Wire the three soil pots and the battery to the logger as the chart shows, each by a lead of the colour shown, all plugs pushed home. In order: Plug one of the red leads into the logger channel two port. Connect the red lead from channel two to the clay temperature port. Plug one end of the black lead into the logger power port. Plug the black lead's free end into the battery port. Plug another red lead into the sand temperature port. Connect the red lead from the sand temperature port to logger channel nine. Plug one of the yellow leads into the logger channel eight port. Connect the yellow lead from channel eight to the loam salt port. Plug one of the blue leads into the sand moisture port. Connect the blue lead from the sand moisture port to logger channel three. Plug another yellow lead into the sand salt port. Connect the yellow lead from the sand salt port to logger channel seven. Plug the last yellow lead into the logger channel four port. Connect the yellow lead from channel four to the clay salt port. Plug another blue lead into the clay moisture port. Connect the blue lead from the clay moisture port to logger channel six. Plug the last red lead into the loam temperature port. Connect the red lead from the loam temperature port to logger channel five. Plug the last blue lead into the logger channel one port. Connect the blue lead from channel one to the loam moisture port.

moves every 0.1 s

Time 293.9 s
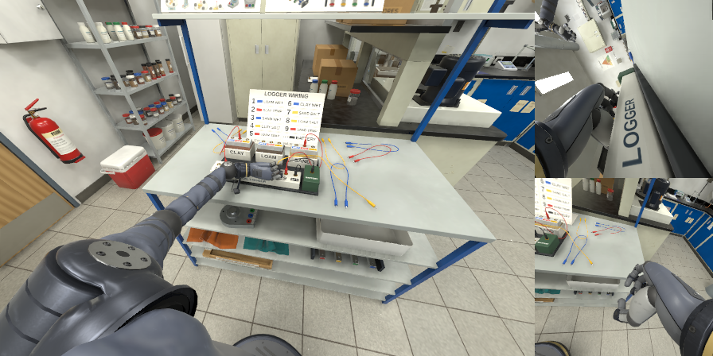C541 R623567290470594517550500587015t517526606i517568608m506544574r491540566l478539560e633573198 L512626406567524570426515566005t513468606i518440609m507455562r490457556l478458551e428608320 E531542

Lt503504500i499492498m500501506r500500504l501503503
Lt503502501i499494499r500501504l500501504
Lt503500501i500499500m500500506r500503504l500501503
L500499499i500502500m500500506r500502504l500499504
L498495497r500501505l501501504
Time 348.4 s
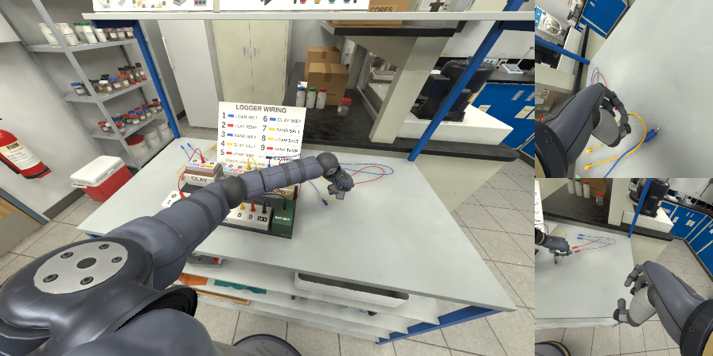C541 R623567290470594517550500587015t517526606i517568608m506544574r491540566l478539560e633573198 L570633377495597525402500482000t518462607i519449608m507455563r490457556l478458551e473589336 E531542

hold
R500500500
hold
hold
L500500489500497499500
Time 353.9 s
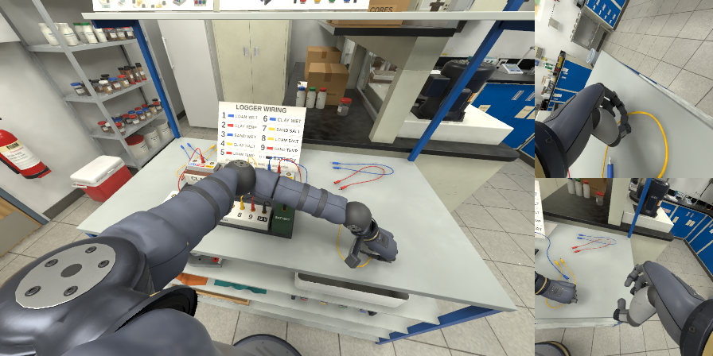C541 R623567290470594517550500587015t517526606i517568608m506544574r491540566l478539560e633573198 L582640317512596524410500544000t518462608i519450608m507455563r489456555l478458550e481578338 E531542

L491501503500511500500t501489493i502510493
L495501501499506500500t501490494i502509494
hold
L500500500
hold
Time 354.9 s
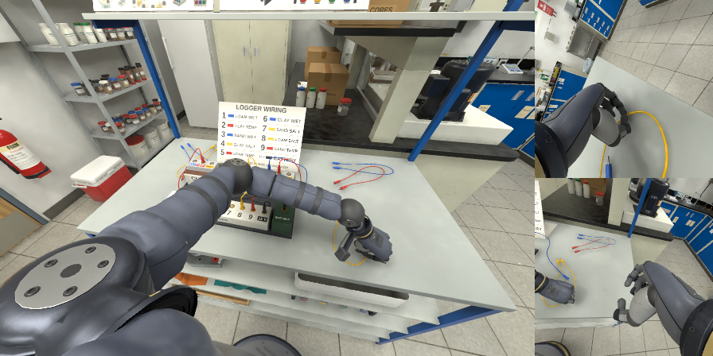C541 R623567290470594517550500587015t517526606i517568608m506544574r491540566l478539560e633573198 L581642317513597522414500551000t518462608i519450608m507455563r489456556l478458551e479577339 E531542

Lt500505498i499491499m499501504r500501503l501502505
Lt499512500i498484500m500501509r501503508l501503506
Lt500513501i498483500m500501505r500501505l501502506
Lt500509502i499490501m500500503
Lt500503500m500500504r500500502l500500503
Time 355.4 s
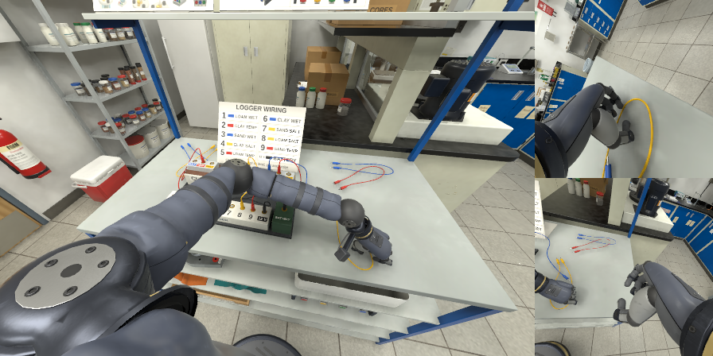C541 R623567290470594517550500587015t517526606i517568608m506544574r491540566l478539560e633573198 L581642317513597522414500551015t518474607i517432608m506456570r490459563l479461558e479578339 E531542

Lr500500502
Lr500500502
Lt500500499r500500502
hold
Lr500501501
L499499500i500500499
L499496500
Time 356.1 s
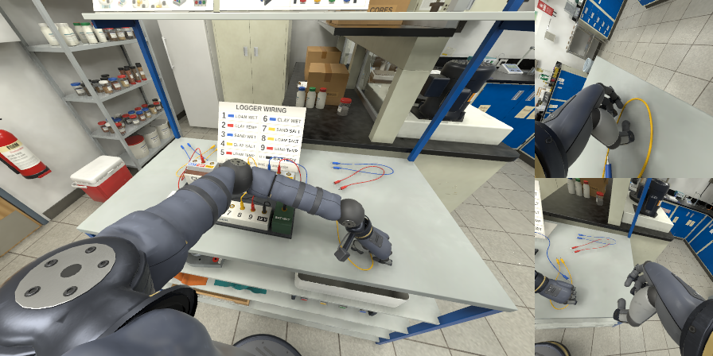C541 R623567290470594517550500587015t517526606i517568608m506544574r491540566l478539560e633573198 L580642317513597522414500551015t517474606i517432608m506456574r490460566l478461560e479577339 E531542

L500492500
L500487500
L500483500
L500482499
L500484499
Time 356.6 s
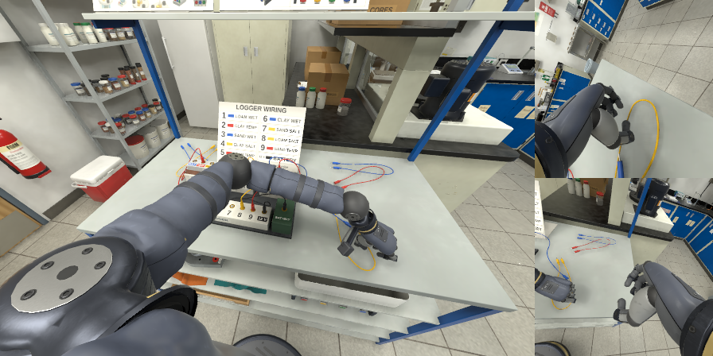C541 R623567290470594517550500587015t517526606i517568608m506544574r491540566l478539560e633573198 L581633317513597522414500551015t517474606i517432607m506456574r490460566l478461560e479574340 E531542

L500490500
hold
hold
hold
L499487501500499500500
L499475504500497501500
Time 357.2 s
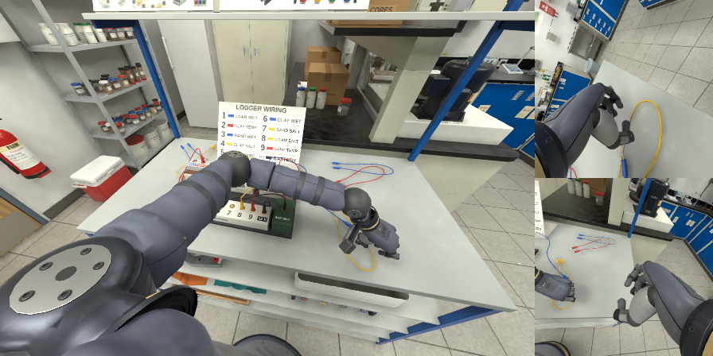C541 R623567290470594517550500587015t517526606i517568608m506544574r491540566l478539560e633573198 L580631317513597522414500551015t517474606i517432607m506456574r490460566l478461560e478572341 E531542

L497478509498491503500
L496488514496485504500
L496494517496483504500e498491502
L496498517497483504500
L496500515497483503500
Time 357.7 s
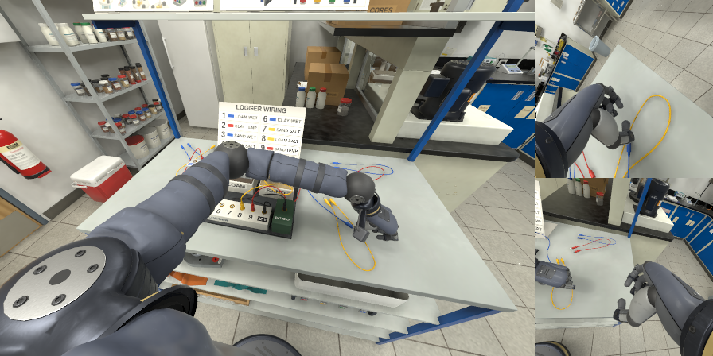C541 R623567290470594517550500587015t517526606i517568608m506544574r491540566l478539560e633573198 L578623325501598518404496527015t517474606i517432607m506456574r490460566l478461560e477566342 E531542

L496500513497483502500
L496501513497483502500
L497501512497483502500
L497501511497482501500
L497501510498482500500
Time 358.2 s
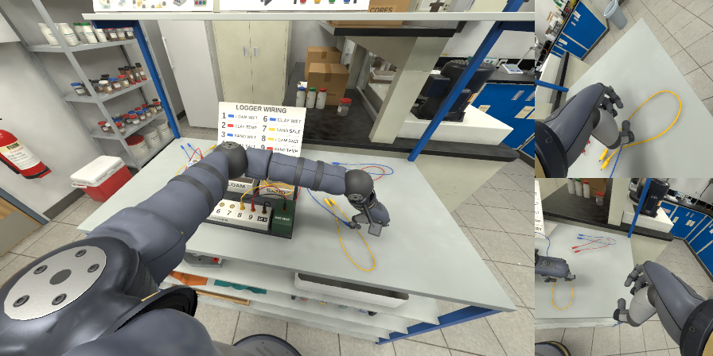C541 R623567290471594517550500587015t517526606i517568608m506544574r491540566l478539560e633573198 L576624331494599512400494497015t517474606i517432607m506456574r490460566l478461560e477567342 E531542

L496502510498483500500
L496502510498483499500e500501500
L497502510498482499500e500501500
L497502510498482498500e499502500
L496503511499483498500
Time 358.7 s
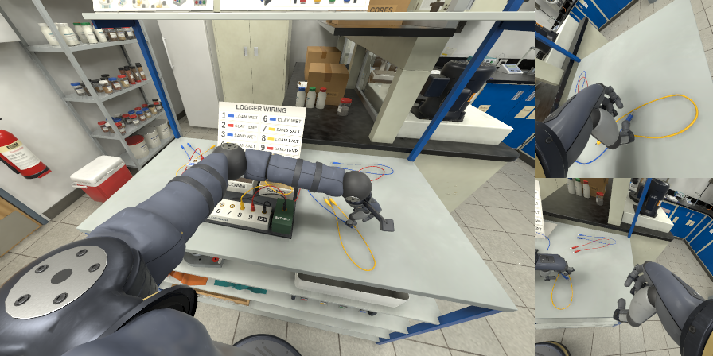C541 R623567290471594517550500587015t517526606i517568608m506544574r491540566l478539560e633573198 L574625337493600504408495460015t517474606i517432607m506456574r490460566l478461560e476568342 E531542

L495504513499483498500
L494506516499482497500
L493507519499483496500
L492509522499487496500
L491511524500490498500
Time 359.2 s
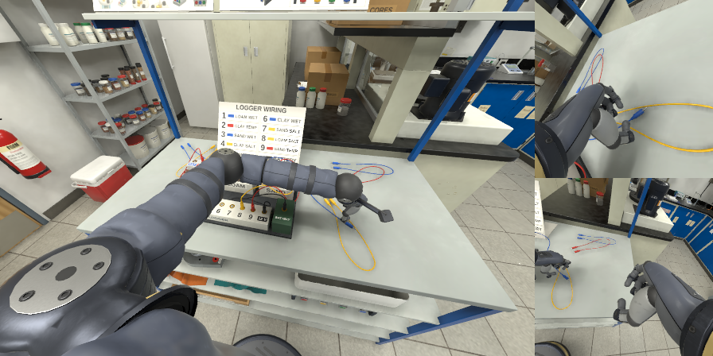C541 R623567290470594517550500587015t517526606i517568608m506544574r491540566l478539560e633573198 L570628346498600500425499434015t517474606i517432607m506456574r490460566l478461560e473572342 E531542

L493509519500494499500
L496506511500497499500
L498502505
hold
L500500500
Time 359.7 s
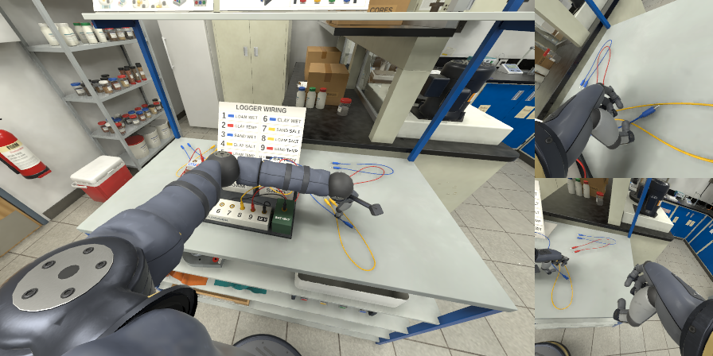C541 R623567290470594517550500587015t517526606i517568608m506544574r491540566l478539560e633573198 L568631352500600500429500429015t517474606i517432607m506456574r490460566l478461560e470574342 E531542

hold
hold
L505505495500499500500
L509511489500498500500t500495499i500505499m500500499r500500499l501500499e513505496
L511513487500498500500t500497500i500503500m499500500r500499500l501500500e514506495
L511513489500498499500t500496499i500504499r500500499l500500499e512507495
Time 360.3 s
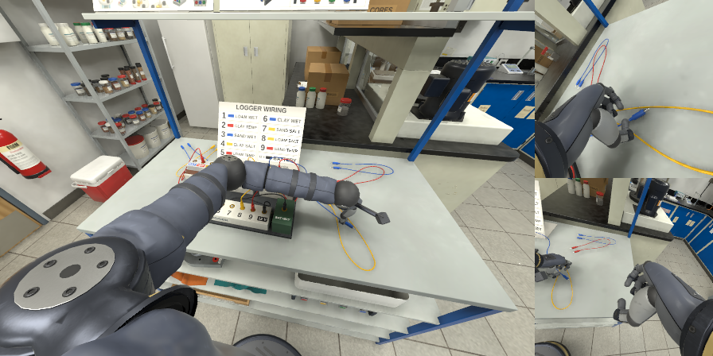C541 R623567290471594517550500587015t517526606i517568608m506544574r491540566l478539560e633573198 L572636348500600500431500428010t517471606i518435607m506457574r490460566l479461559e474576341 E531542

L506514493t501490496i502509496m500500497r500500497l500499498
L501515498500500500500t500501500i500501500m500500501r500501500l500499500
L500513500t500496499i501505499m500500499r500500499l500500499
L500510500t500505503i499496503m500500502r500500502l500500501
L500506500t500503502
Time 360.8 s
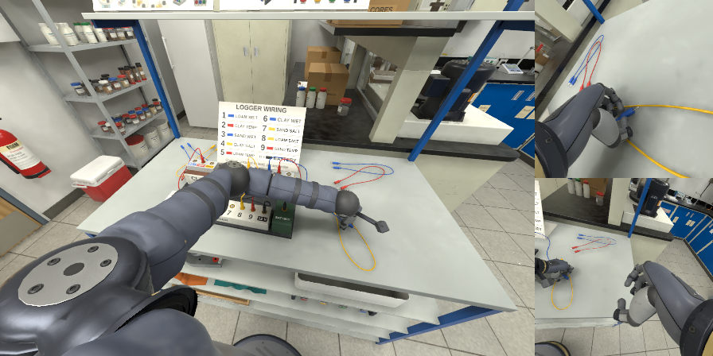C541 R623567290471594517550500587015t517526606i517568608m506544574r491540566l478539560e633573198 L573643347500600500431500427005t518468605i518438607m506457573r490460565l478461558e477580339 E531542

hold
L499501500i499497501l501500501
hold
Li499497501
hold
hold
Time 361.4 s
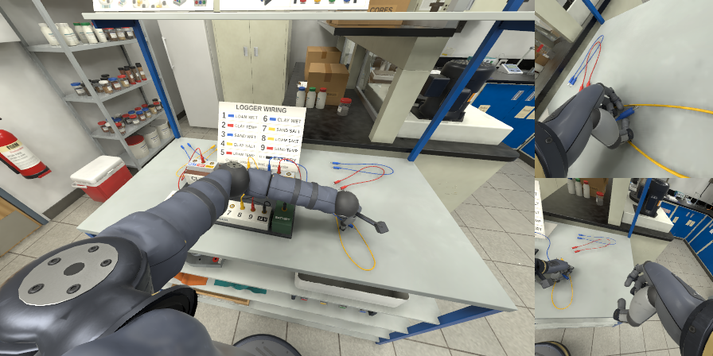C541 R623567290470594517550500587015t517526606i517568608m506544574r491540566l478539560e633573198 L573643347500600500431500427009t518470607i518436607m506457574r490460566l479461560e477580339 E531542

L500503501t500495500i500503501
L500505501i500504501
Li500504501
Lt500498500i501504501
Li500499501
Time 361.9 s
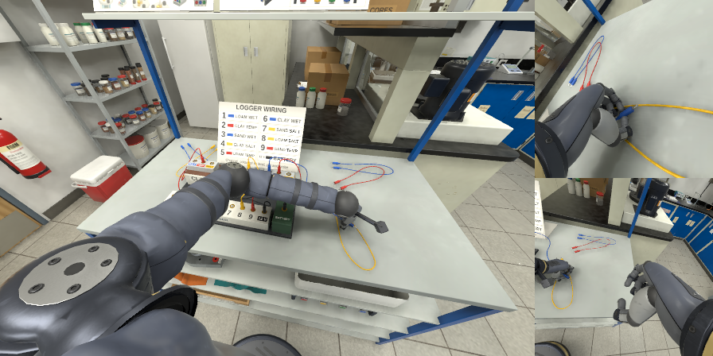C541 R623567290471594517550500587015t517526606i517568608m506544574r491540566l478539560e633573198 L574643348501600501431501427002t518465607i518439607m506457574r490460566l479461560e477580339 E531542

Lt500499500
Lt500498500
Lt500497500
L499504500
Lt500502500
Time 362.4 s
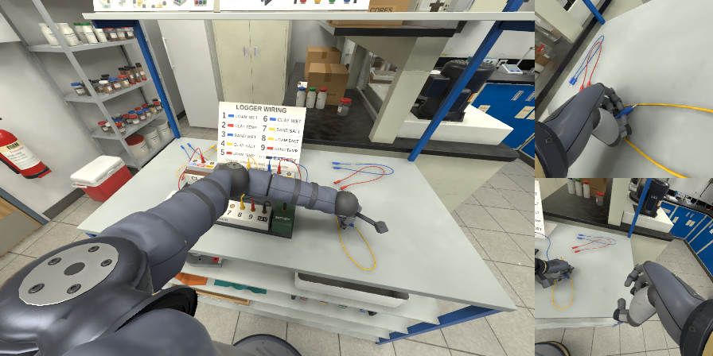C541 R623567290471594517550500587015t517526606i517568608m506544574r491540566l478539560e633573198 L574643348501600500431501427000t518463607i518439607m506457574r490460566l479461560e477580339 E531542

Lt500499498i500502500m500500499r500500499l500500499
Lt501495496i501506498m500500497r500500497l500500497
Lt501492495i501508497
Lm500500497r500500497l501500497
Lm500500497r500500497l501500498
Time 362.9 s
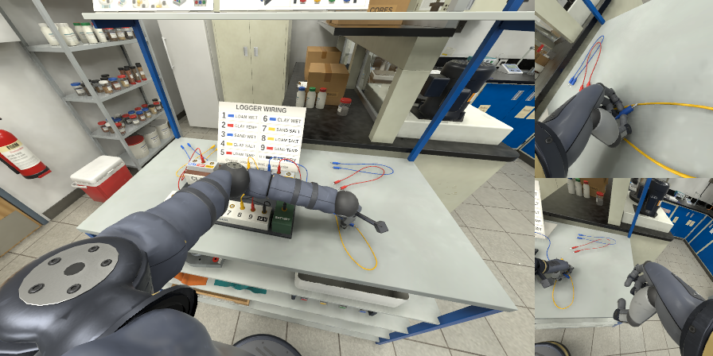C541 R623567290471594517550500587015t517526606i517568608m506544574r491540566l478539560e633573198 L574643348501600500431501427000t518462605i518440606m506457570r490460563l479460556e477580339 E531542

Lm500500497l501499498
Lt501492496i502509497m500500497r500500497l500500498
L498499499t502486492i503514493m500500497l500500498
L498494499t502485491i503515492m500500497r500499497l500500498
L499485500t502484490i503515491m500500497l500499498
